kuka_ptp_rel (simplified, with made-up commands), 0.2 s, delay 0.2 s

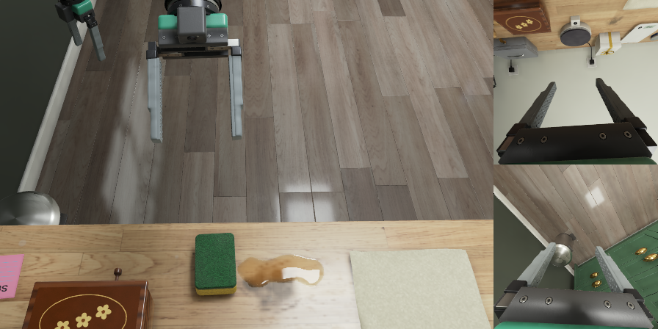R joints -7 36 14 0 -50 7, 365 -156 894, 1 0 -100, 0 100 0, 80. L joints 15 35 67 -37 -46 40, 584 465 1223, 66 62 -42, -69 73 0, 80. Torso joints 543. Camera 814 732 1612, -47 -39 -79, -64 76 1

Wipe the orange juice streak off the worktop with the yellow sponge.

R: PTP_REL {A1 0.01, A2 0.07, A3 -0.12, A4 -0.01, A5 0.04, A6 0.00}
L: PTP_REL {A1 0.00, A2 -0.01, A3 -0.08, A4 -0.05, A5 0.07, A6 0.07}
SET_torso({t1 -20.0})
